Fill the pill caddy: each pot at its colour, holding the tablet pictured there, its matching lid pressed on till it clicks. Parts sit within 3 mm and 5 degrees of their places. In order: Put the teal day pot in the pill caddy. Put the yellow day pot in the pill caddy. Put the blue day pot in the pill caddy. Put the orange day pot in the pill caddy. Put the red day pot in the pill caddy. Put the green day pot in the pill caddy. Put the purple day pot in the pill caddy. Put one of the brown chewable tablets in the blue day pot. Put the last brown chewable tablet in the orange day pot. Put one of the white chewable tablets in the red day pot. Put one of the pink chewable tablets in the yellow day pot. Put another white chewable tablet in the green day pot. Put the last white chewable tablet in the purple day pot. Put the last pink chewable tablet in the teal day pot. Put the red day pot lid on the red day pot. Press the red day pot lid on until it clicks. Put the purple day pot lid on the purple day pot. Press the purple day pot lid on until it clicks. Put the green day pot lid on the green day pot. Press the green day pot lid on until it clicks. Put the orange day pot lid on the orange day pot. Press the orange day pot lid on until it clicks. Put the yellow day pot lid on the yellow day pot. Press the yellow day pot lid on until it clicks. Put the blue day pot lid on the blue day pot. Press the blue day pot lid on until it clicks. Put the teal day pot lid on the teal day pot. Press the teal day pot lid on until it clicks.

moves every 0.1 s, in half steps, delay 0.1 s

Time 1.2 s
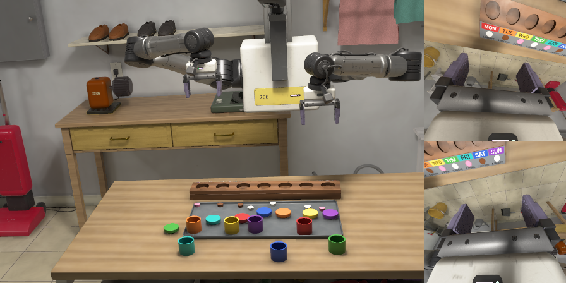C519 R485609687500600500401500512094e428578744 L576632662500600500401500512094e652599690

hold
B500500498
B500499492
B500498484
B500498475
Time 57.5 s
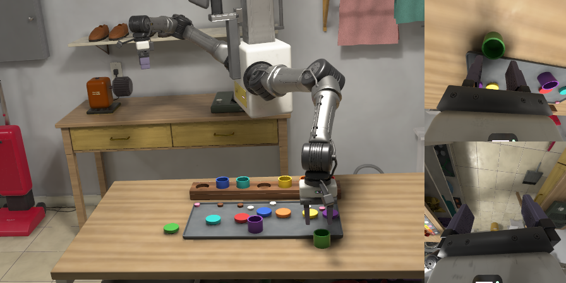C519 R418609836500600500482500598094e455578908 L559675575500600497401500511051e577595651

L504516480506500499500
hold
hold
hold
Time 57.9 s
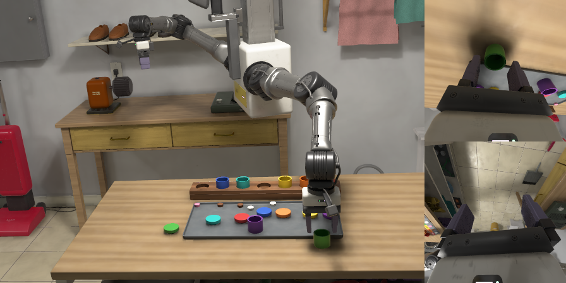C519 R418609837500600500482500598094e455578908 L559677571500600501401500512054e570603647

hold
L502508500
L502518500498500500494
L500522500
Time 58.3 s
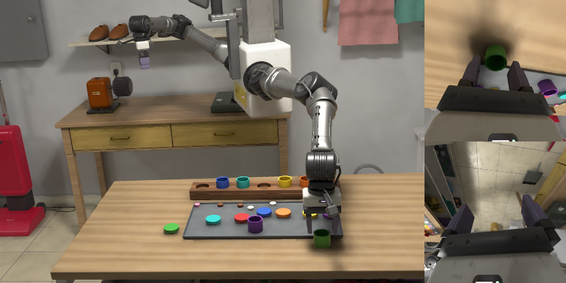C519 R418609836500600500482500598094e455578908 L560678571500600500401500511054e570603647

L500522500
L498518500
L500512500
L500506500500500500495
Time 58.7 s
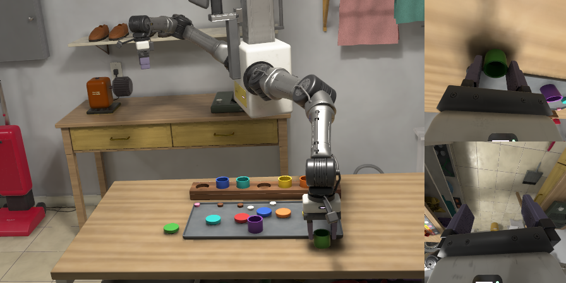C519 R418609836500600500482500598094e455578908 L560683571500600500401500512048e569605646

hold
L500500500500500500497
L500500500500500500494
L502500500500500500494
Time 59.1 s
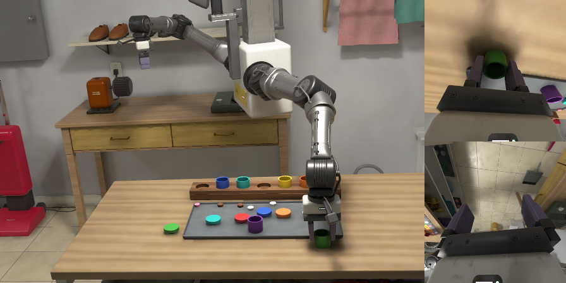C519 R418609836500600500482500598094e455578908 L560683571500600500401500512043e569606646

hold
L500500500
hold
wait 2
L500488500
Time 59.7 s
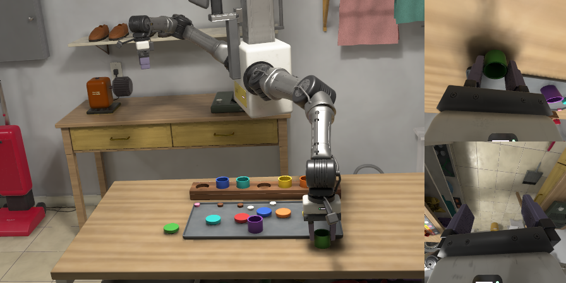C519 R418609836500600500482500598094e455578908 L560683571500600500401500512042e569606646

L500476500
L500462500
L497454508
L491458529
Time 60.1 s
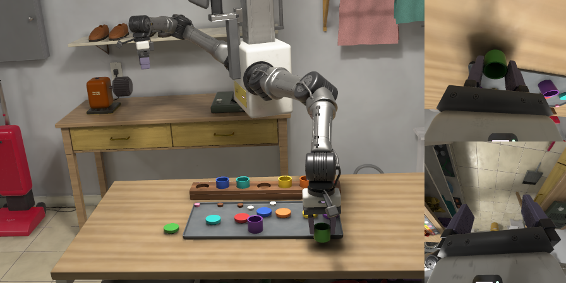C519 R418609836500600500482500598094e455578908 L559677571500600499401500512042e571603647

L482466552
L471476577
L463482594
L460488604
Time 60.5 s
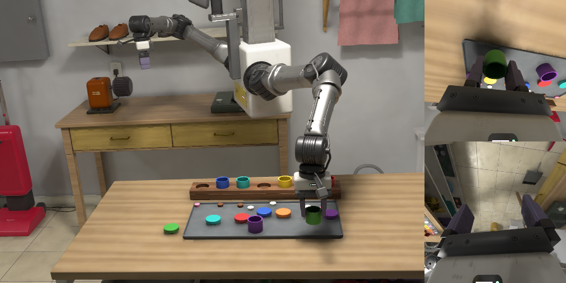C519 R418609836500600500482500598094e455578908 L555670584501600499401501512042e579591653

L460492606e522436537
L459496608e512440534
L460498606e506446531
L461498606e501450528
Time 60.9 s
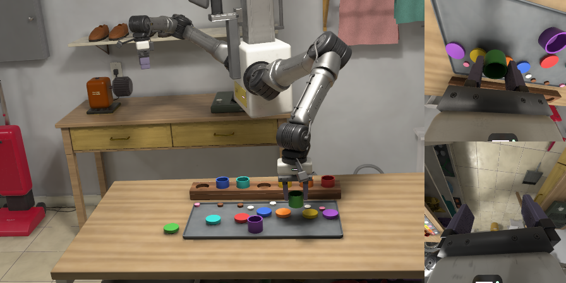C519 R418609836500600500482500598094e455578908 L546669607500600499401501512042e584577661

L460498606
L460500606
L460500606
L461500606
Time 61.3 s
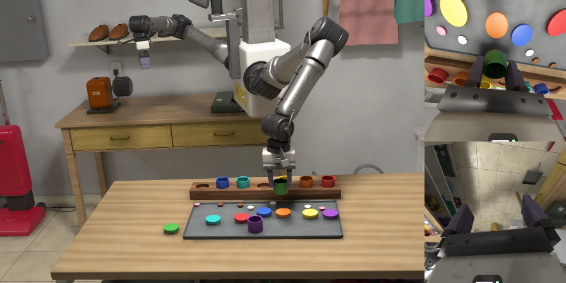C519 R418609836500600500482500598094e455578908 L538668630500600499401501512042e583566667

L462502602
L465510591
L471516573
L483520546
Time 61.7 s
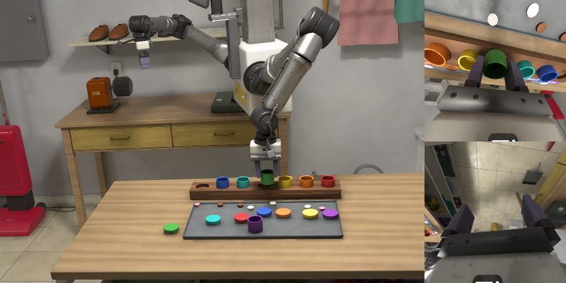C519 R418609837500600500482500598094e455578908 L530669650500600499401501512042e578558669

L491520523502500500500
L497512508
L500504502
hold
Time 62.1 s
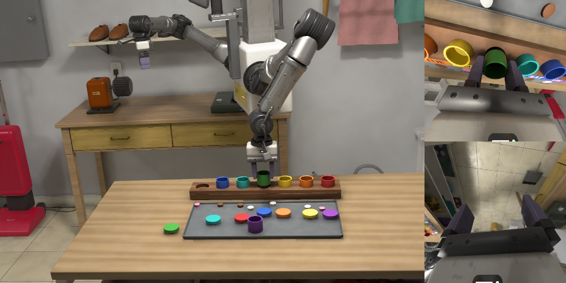C519 R418609836500600500482500598094e455578908 L529672655500600500401500512042e574559667

L500500500
L500502500
L500508500
L500514500
L500516500
L500516500
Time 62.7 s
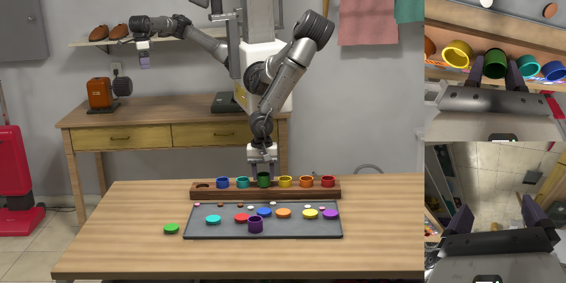C519 R418609836500600500482500598094e455578908 L529674655500600500401500512042e573560666

L500516498
L500512498500500500510
L500506500500500500506
hold
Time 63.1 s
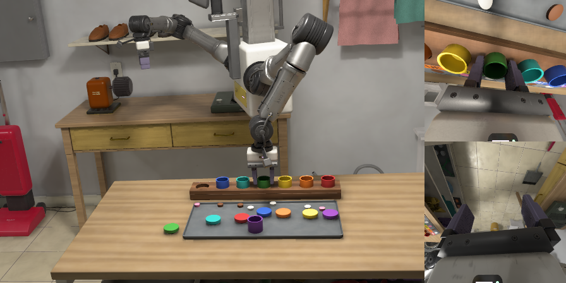C519 R418609836500600500482500598094e455578908 L529677655500600500401500512042e572562663

hold
hold
hold
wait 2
L500492500
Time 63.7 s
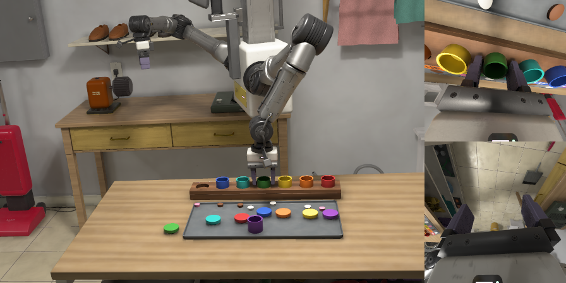C519 R418609836500600500482500598094e455578908 L529678655500600500401500512048e572562663

L500482498
L499476492
L496474483500500500506
L492480463
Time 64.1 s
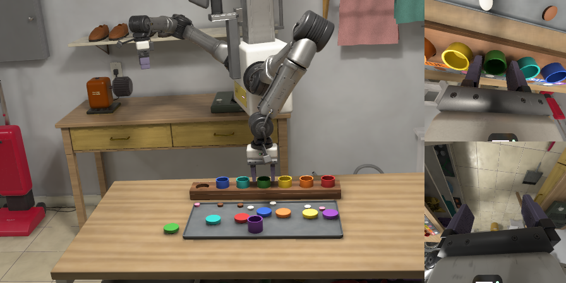C519 R418609836500600500482500598094e455578908 L528674654500600500401500512048e573560665

L489488440
L485494420
L481496407
L481500401
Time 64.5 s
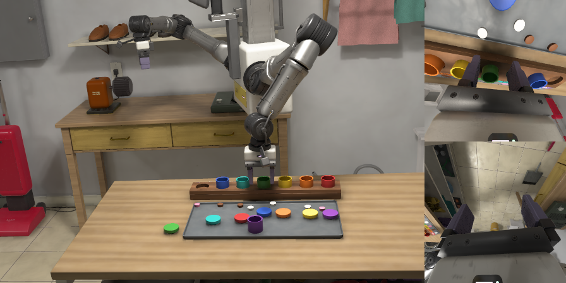C519 R418609836500600500482500598094e455578908 L526671640500600500401500512054e575563664

L481502399
L481504401
L481504401
L481506401
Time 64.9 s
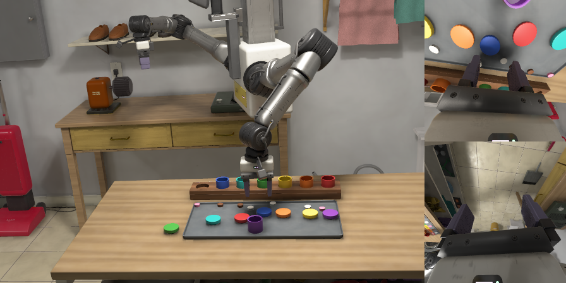C519 R418609836500600500482500598094e455578908 L521672618500600501401500512054e573573657

L481508405
L483512420
L489516436
L492518461
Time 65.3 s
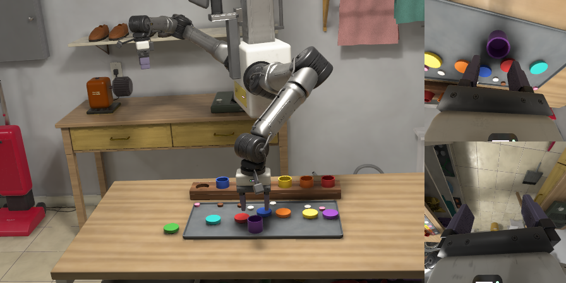C519 R418609836500600500482500598094e455578908 L518674600500600501401500512054e568585650

L496516479
L499510492
hold
hold
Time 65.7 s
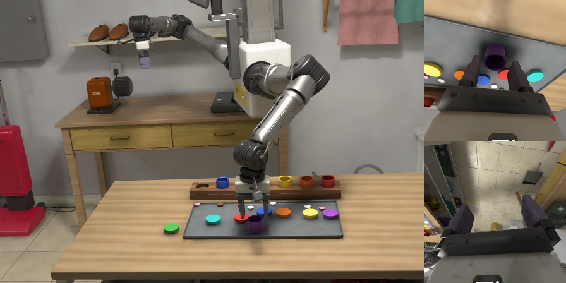C519 R418609836500600500482500598094e455578908 L517676596500600500401500512054e565590648

hold
L502508502
L502518502500500500494
L500522502
L500522500
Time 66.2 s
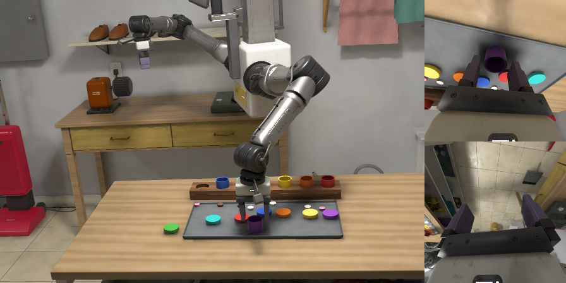C519 R418609836500600500482500598094e455578908 L517679596500600500401500512054e565591648

L500518500
L500512500500500500494
L500506500
hold
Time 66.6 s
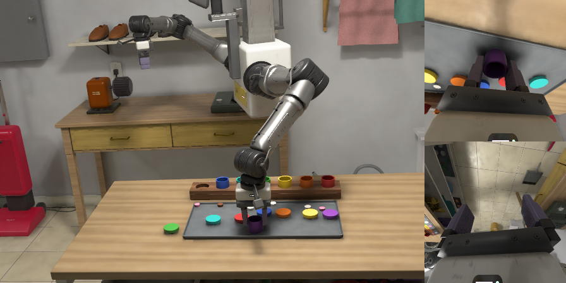C519 R418609836500600500482500598094e455578908 L517682596500600500401500512043e564593647

L500502500500500500494
hold
L500500500500500500494
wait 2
L500490500
L500480502
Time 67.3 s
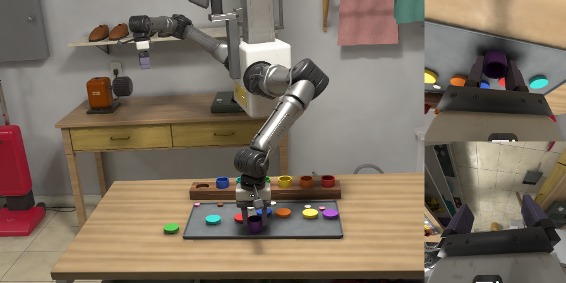C519 R418609836500600500482500598094e455578908 L517682596500600500401500512042e564593647

L495474507
L488472519
L477474542
L465480562
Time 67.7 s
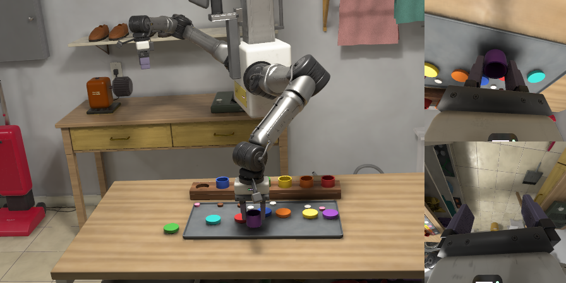C519 R418609836500600500482500598094e455578908 L516677598500600500401500512042e565590648

L453484577
L448488587
L447488591
L447490593
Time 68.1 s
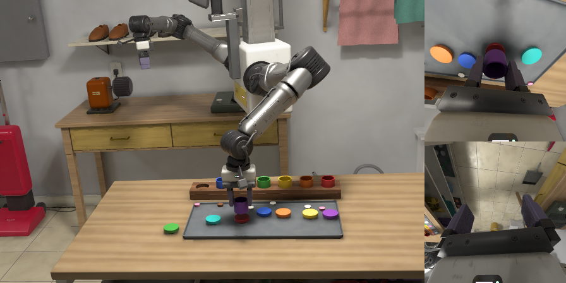C519 R418609836500600500482500598094e455578908 L506673614500600500401500512042e566584650

L445492592
L445492592
L447490593
L447490593
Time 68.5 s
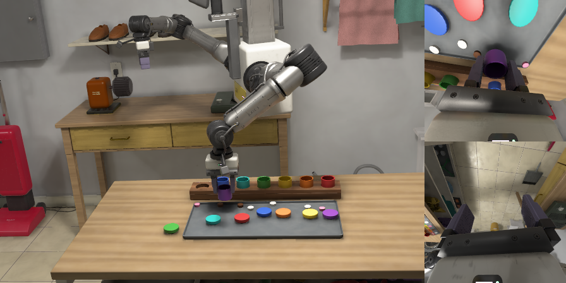C519 R418609836500600500482500598094e455578908 L495671634500600500401500512042e563583650

L447492591
L447496589
L455502577
L463508560
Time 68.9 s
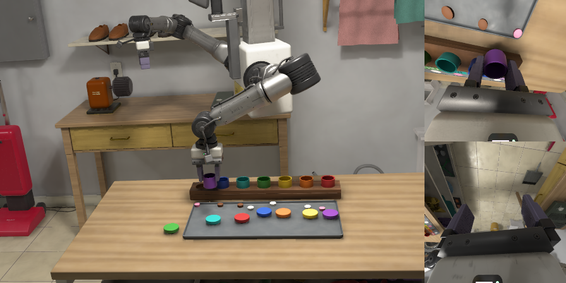C519 R418609836500600500482500598094e455578908 L484669654500600500401500512042e558590646

L478514538
L488516519
L495512507
hold
